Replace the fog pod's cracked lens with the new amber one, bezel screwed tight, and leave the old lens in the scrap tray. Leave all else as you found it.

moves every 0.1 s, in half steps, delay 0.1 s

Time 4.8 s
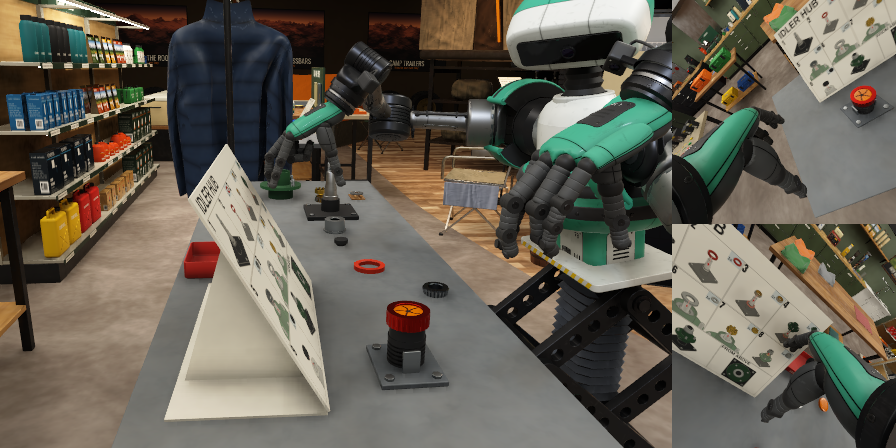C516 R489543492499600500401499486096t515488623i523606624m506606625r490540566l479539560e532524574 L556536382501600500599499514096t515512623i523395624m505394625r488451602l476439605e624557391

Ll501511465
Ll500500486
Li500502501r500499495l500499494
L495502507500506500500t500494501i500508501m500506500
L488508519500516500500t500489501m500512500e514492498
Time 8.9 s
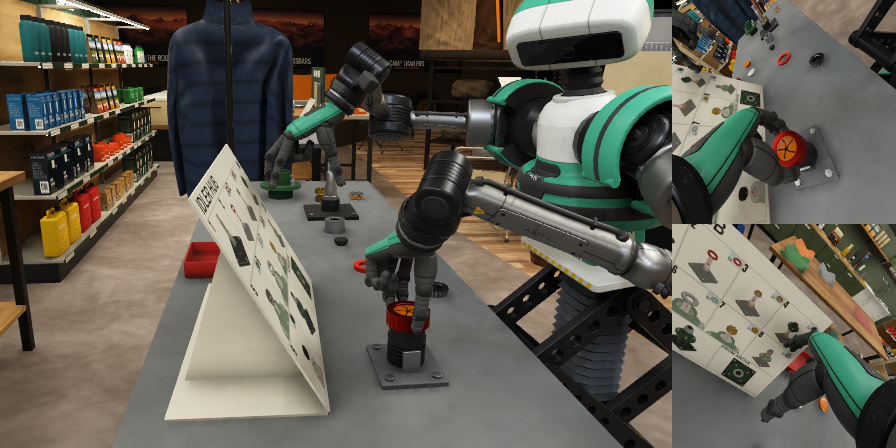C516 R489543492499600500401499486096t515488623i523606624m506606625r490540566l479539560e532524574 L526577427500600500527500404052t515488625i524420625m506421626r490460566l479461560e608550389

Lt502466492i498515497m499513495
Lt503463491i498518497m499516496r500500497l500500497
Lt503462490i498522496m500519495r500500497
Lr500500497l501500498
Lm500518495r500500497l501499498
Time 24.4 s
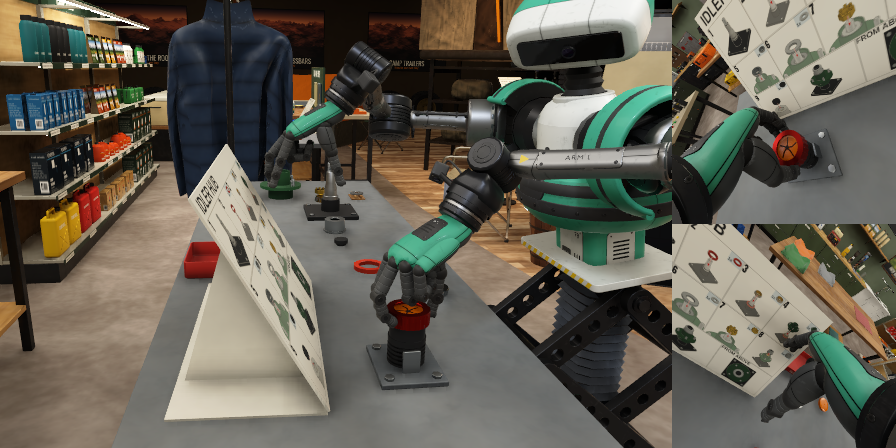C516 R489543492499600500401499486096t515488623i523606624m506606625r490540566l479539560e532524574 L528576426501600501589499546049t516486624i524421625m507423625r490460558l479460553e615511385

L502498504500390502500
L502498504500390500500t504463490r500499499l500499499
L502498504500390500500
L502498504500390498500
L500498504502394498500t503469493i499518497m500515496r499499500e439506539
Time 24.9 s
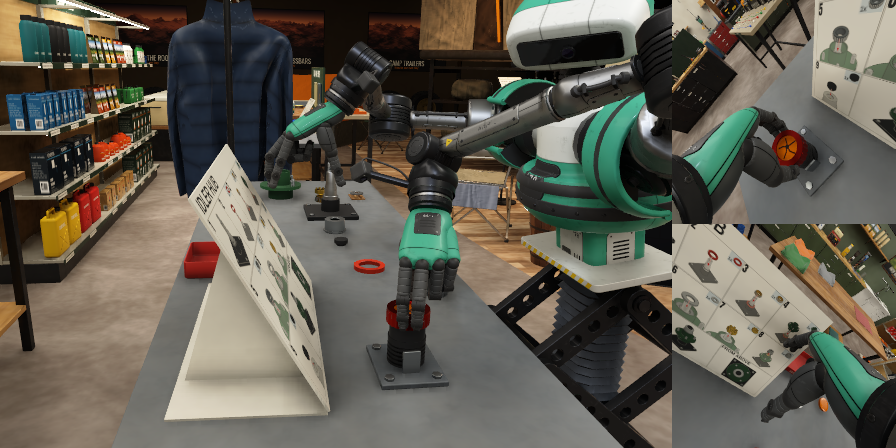C516 R489543492499600500401499486096t515488623i523606624m506606625r490540566l479539560e532524574 L528576426500600500506500600049t515486624i523421625m506423625r490458556l478458551e587493400

L500498504500430500500t501486498i500507499m500506498r500499500
L500498502500476500500t500501500i499500500m499500500r500501500
L500498500502500500500i499499500m500499500r500501500
L502498500502508500500t500502500i499499500m500499500
L500498500500542500500t500502500i500499500m500499500
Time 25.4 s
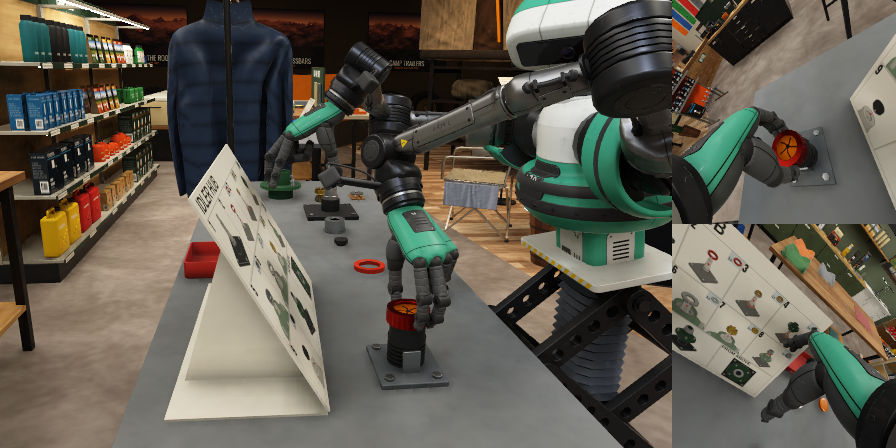C516 R489543492499600500401499486096t515488623i523606624m506606625r490540566l479539560e532524574 L528576427500600500458500591053t515488624i523419625m505421625r490459556l478458551e579494405

L498500498498582500500t500505500i500497500m500497500
L500498496498602500500t500506500i501494500m501494500r500502503l500501501e562504457
L500498496500608500500t500503500i501496500m501494500r500501506l501502505
L500498496500608500500i501499500m501498500l500501504
L498500496498608500500t500499500i500503500r500500503l500501503
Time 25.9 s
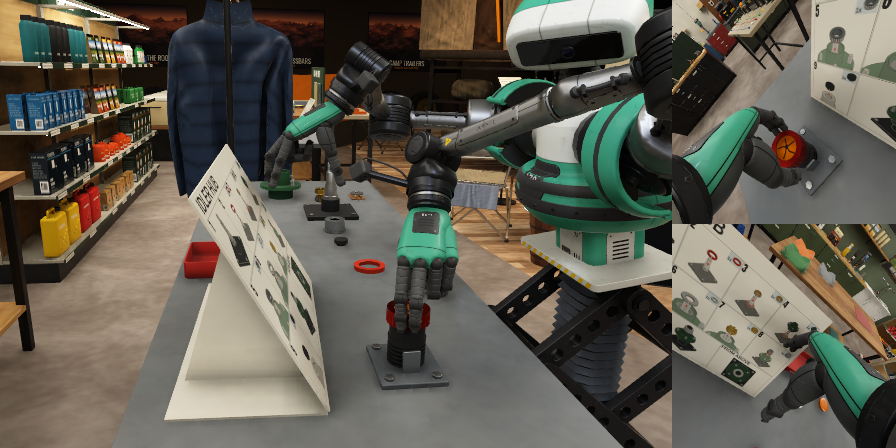C516 R489543492499600500401499486096t515488623i523606624m506606625r490540566l479539560e532524574 L528576427500600500528499596065t515493624i524413625m506414625r490460559l478460553e592494396

L498500498498606502500t500498500r500500502l500501504
L498500498500604502500r500500502l501501504
L500500500500600500500r500500502
L498500500500594500500r500500502
L498500500500592500500r500500502l500500501
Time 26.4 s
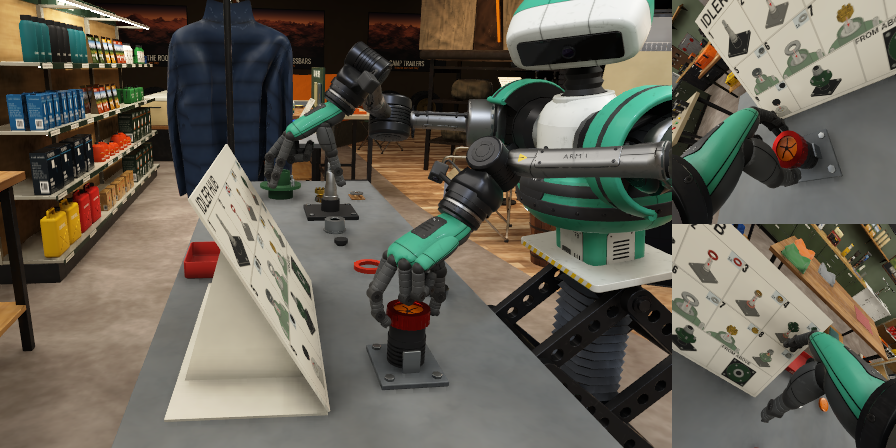C516 R489543492499600500401499486096t515488623i523606624m506606625r490540566l479539560e532524574 L527576426501600500596499529061t515491624i524415625m507415625r490460564l479461559e620517383

L498500502500592500500
L498500502500594500500
L498500502500594500500
L500500502502590500500
L498498500502590500500e447408506
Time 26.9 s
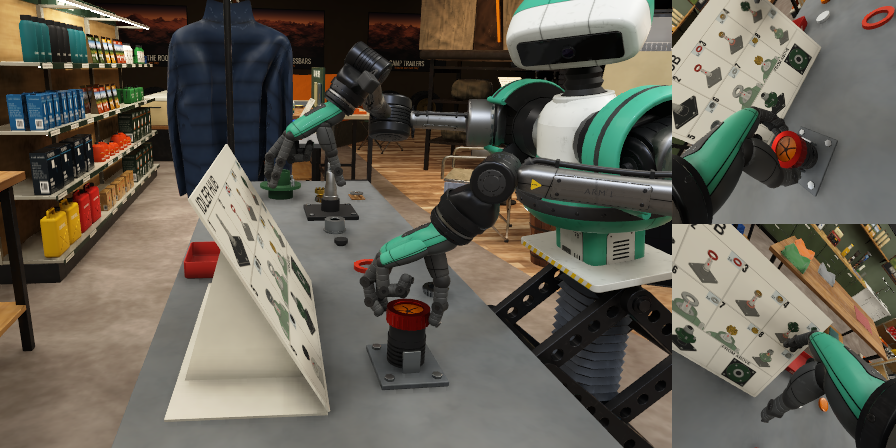C516 R489543492499600500401499486096t515488623i523606624m506606625r490540566l479539560e532524574 L527576427501600499583499444061t515491624i524415625m507415625r490460566l479461560e624525383

L498498500500592500500
L497498506500580500500
L497498506502544500500
hold
hold
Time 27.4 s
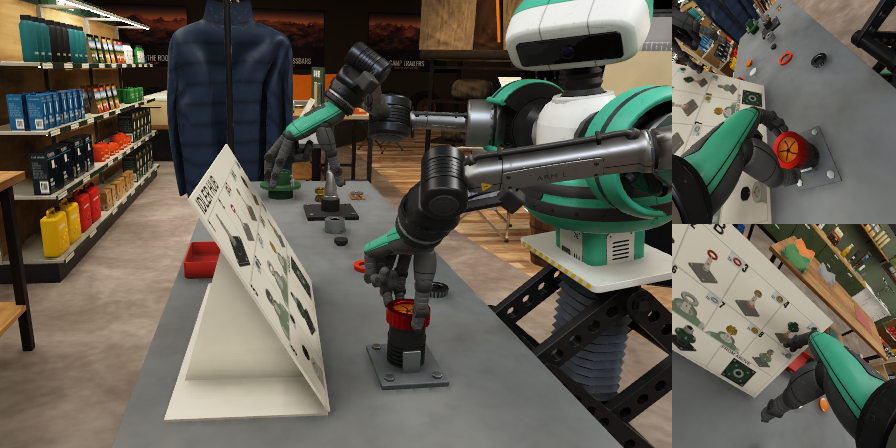C516 R489544492499600500401499486096t515488623i523606624m506606625r490540566l479539560e532524574 L526576427500600500527500404062t515492624i524415625m507415625r490460566l479461560e609508386

L502500500500500500500
hold
hold
L502498500500498500500i500504500m500505500
L502498498500488500500i500510500m500510500
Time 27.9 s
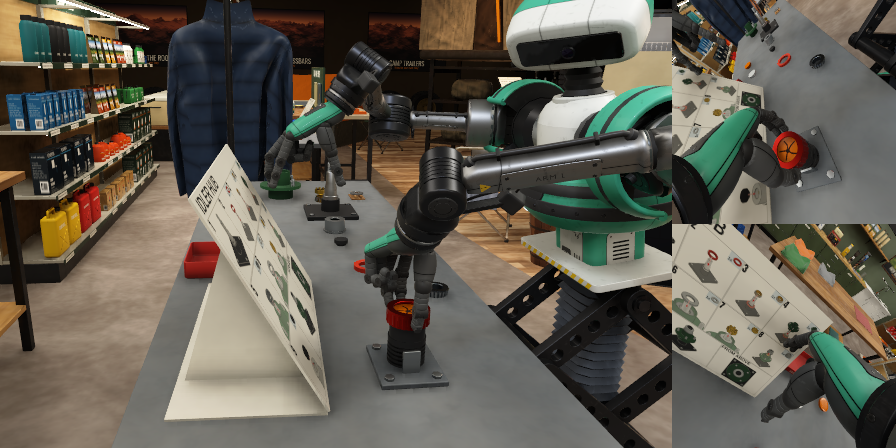C516 R489543492499600500401499486096t515488623i523606624m506606625r490540566l479539560e532524574 L526576427500600500527500404062t515492624i524415625m507415625r490460566l479461560e609508386

L502500496500456500500i500512500m500512500
L503500494498422500500t501489499i500503499m499503499r500500499l500500499
L505500495500408500500t502475497i499508499m499507498r500500498l501500497
L502500496502408500500t503463492i498516497m499514495r500500497
L500500500502408500500t503466492i498520497m500518495r500500497l501499497e536596502
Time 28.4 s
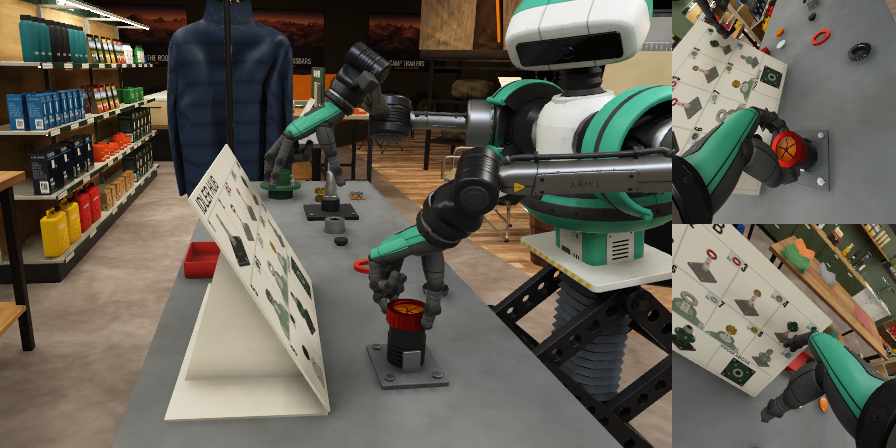C516 R489543492499600500401499486096t515488623i523606624m506606625r490540566l479539560e532524574 L527576427501600500570499428051t515486624i524420625m506420625r490460565l479461559e621520383

L500500500500406500500t503464490i498523495m500521493r500500497l501500497
L500498498498404500500m500520494r500500497l500500498
L500498498498408502500m499520494r500500497l500500498
L502498498500410502500t504463490i497521496r500500497l500500498
L502498498500408502500e432372510
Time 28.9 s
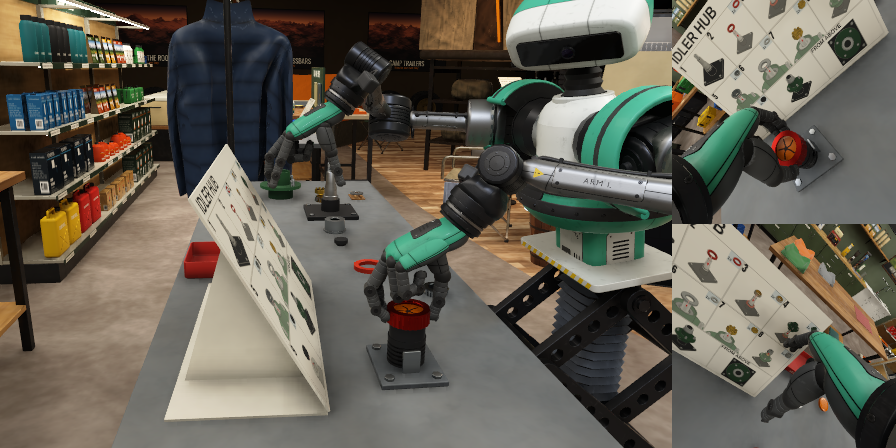C516 R489543492499600500401499486096t515488623i523606624m506606625r490540566l479539560e532524574 L527576427501600500600499507049t514486624i525421625m507422625r490460560l479461554e624527383

L502498500500402500500r500499498l500499498
L502500502502396500500e388394547
L502500502500392502500
L502500502500390500500r499499499l500499499
L502500502500390500500
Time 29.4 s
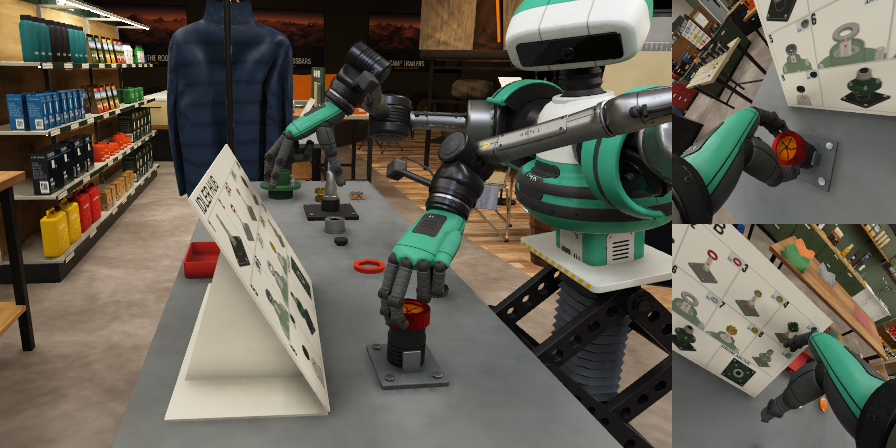C516 R489543492499600500401499486096t515488623i523606624m506606625r490540566l479539560e532524574 L528576426500600500553500585049t515486624i525421625m506422625r491460557l479460552e599497392

L502500504500392500500
L502500504500392500500m500518495r500498499l500499499
L502500504500414500500t501479496i498512498m500511497r500499500
L502500504500460500500t500498500i500501500m500501500r500501500l500501500
L502500502500494500500t500501500i500499500m500499500l500501501
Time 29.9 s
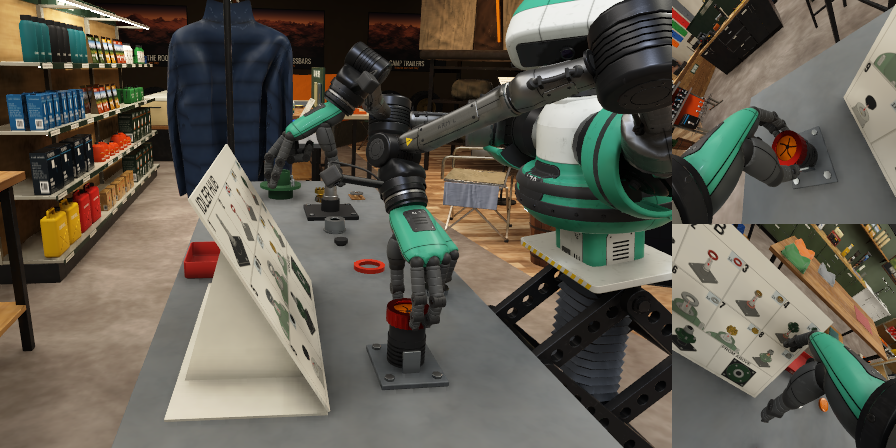C516 R489543492499600500401499486096t515488623i523606624m506606625r490540566l479539560e532524574 L528576427500600500460500592050t515486624i525421625m506422625r490458556l478458551e579492405

L502500502500506500500t500502500i500499500m500499500e503506492
L502500500500528500500t500502500i500499500m500499500
L500500498500568500500t500503500i500499500m500499500
L500498498500598500500t500506500i499495500m500494500r500500503l501501502
L500498498500608502500t500504500m500494500r500501504l501501504
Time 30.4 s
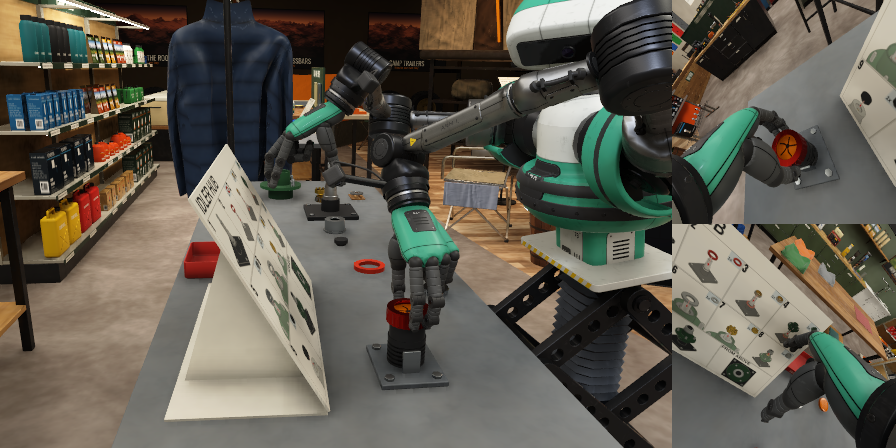C516 R489543492499600500401499486096t515488623i523606624m506606625r490540566l479539560e532524574 L528576427501600500480500598056t516489625i525417625m506418625r490459557l478459551e582493403

L500498496500608502500t499502500i499498500m500497500r500499505l501501503
L500498496500608500500t499499500i500502500m500501500r500500505l501501505
L498500498500606500500i500502500r500500504e612576437
L498500498498602502500t500499500r500501503l500500503
L498500498498600502500r500500502l500500502
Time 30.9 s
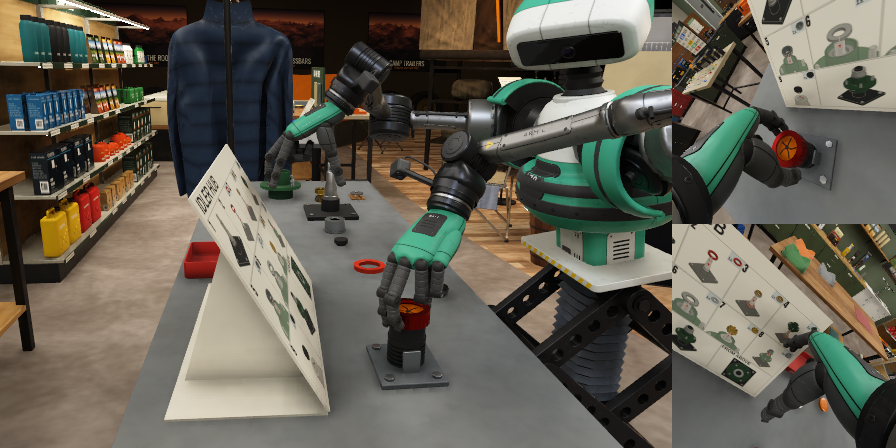C516 R489543492499600500401499486096t515488623i523606624m506606625r490540566l479539560e532524574 L528576426501600501572499569062t515492625i524415625m506415625r490460564l479461558e606502388

L498498500500596502500
L498500502502592500500
L498500502500592500500
L498500500500594502500
L498500502500594500500
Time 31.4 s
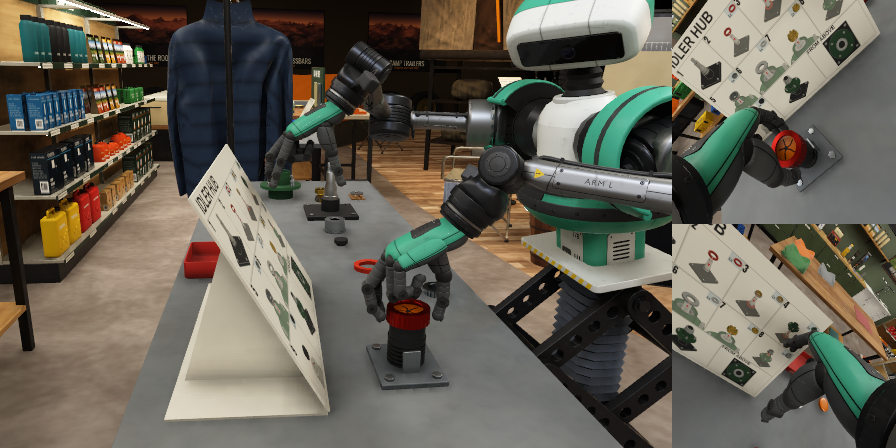C516 R489543492499600500401499486096t515488623i523606624m506606625r490540566l479539560e532524574 L527576427501600500599499485062t515492625i524415625m506415625r490460566l479461560e626530383

L500500502500592500500
L500498500500590500500
L498498498500590500500
L496498502502590500500t500499500i500502500m500502500
L497498506502560500500t500493500i500507500m500507500
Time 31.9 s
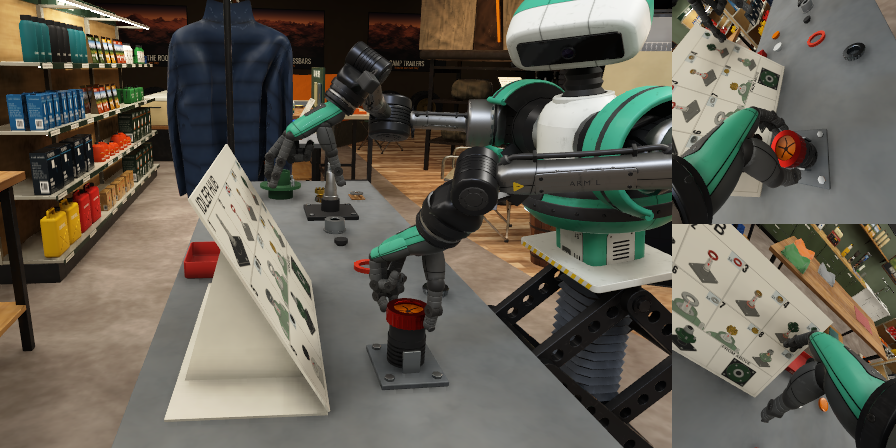C516 R489543492499600500401499486096t515488623i523606624m506606625r490540566l479539560e532524574 L527576426500600499545499411061t515492625i524415625m506415625r490460566l479461560e612509385

L498498504502518500500t500488500i500512500m500512500
L502500498500468498500t500498500i500507500m500507500
L505500495500428498500t500492499i499501499m500500499l500500499e566548484
L504500497500412500500t502478497i498508499m500506497r500500497l500500498
L502500498500410500500t504466492i498517497m500515495l501500497
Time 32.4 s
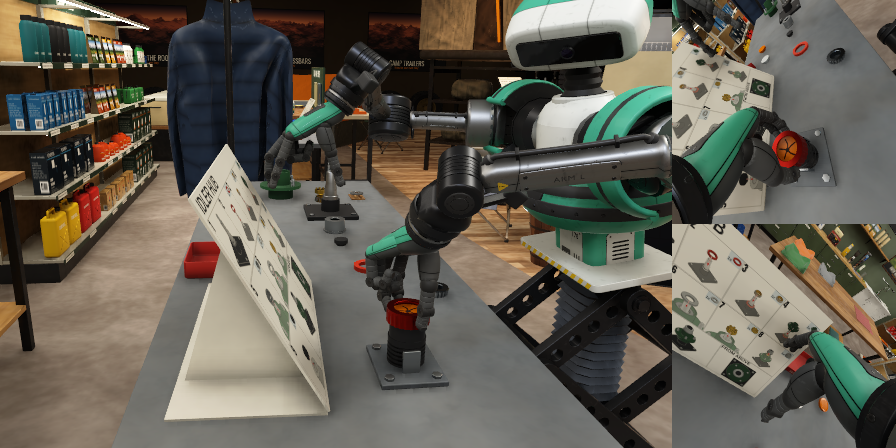C516 R489543492499600500401499486096t515488623i523606624m506606625r490540566l479539560e532524574 L527576427501600500553499415053t514488625i525420626m506421626r490460566l479461559e616512384

L500500500500410500500t504467492i498520497m500518495r500500497e544616499
L500500500500408502500t505464490i498523496m500521494r500500497l501499497
L502498500500404502500i497522496
L500498500500406500500r500500497l500500498
L500498498500412500500r500499497l500500498e464382496
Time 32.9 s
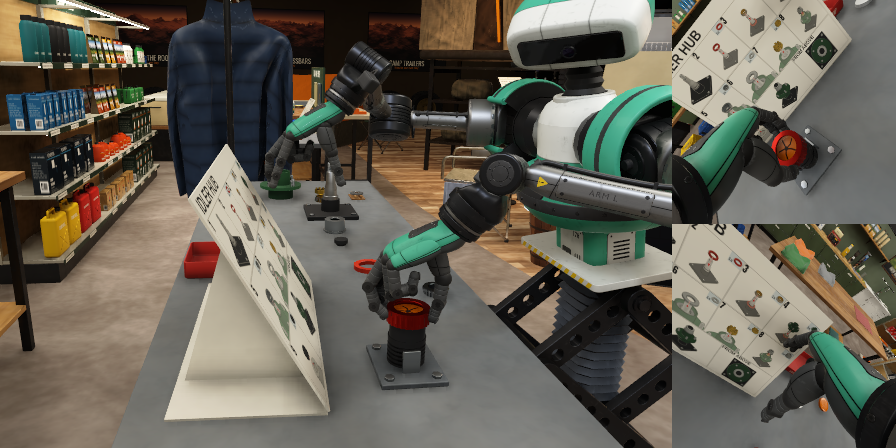C516 R489543492499600500401499486096t515488623i523606624m506606625r490540566l479539560e532524574 L527576427501600501599500485049t514485624i525420625m506421625r490460561l479460555e626534384

L502498498498412502500e439358509
L502498500498406500500t504462489r500499497l500499498
L502498504500400500500e392380543
L502498502500394502500
L502498504500392502500m499518495r500499499l500499499
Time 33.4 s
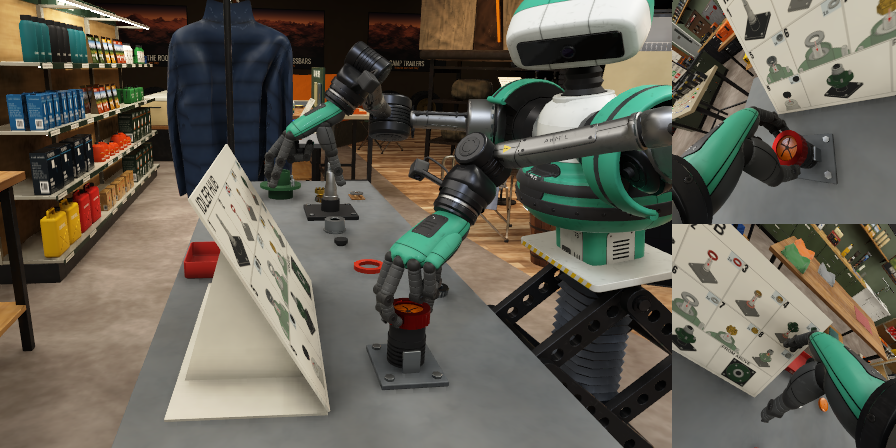C516 R489543492499600500401499486096t515488623i523606624m506606625r490540566l479539560e532524574 L528576426501600500575499567049t516486625i525421625m506422625r490459557l479460552e608501388

L502500504500390500500
L502500504500390500500
L502498504502390500500
L502496504502398500500
L502494502500436498500t503464490r499499499
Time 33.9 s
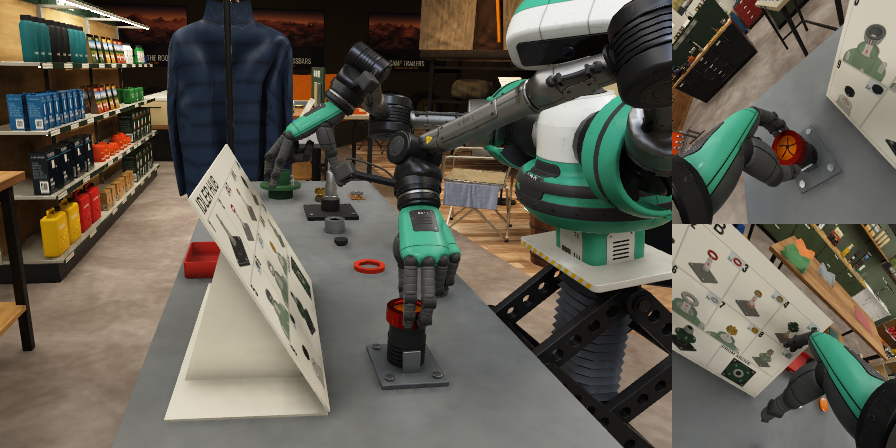C516 R489543492499600500401499486096t515488623i523606624m506606625r490540566l479539560e532524574 L528575427500600500481500598049t515485624i524420626m505422625r490458556l478459551e583491404

L502492502
hold
hold
hold
hold
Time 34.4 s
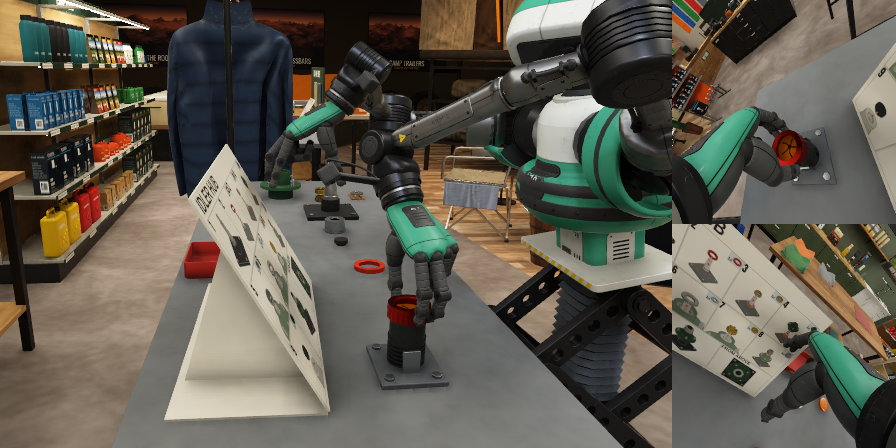C516 R489543492499600500401499486096t515488623i523606624m506606625r490540566l479539560e532524574 L528574427500600500455501589049t516486624i524420626m505422625r490457556l478459551e579491407

hold
L500494500
L500490500
L500484500
L500476498t502465491
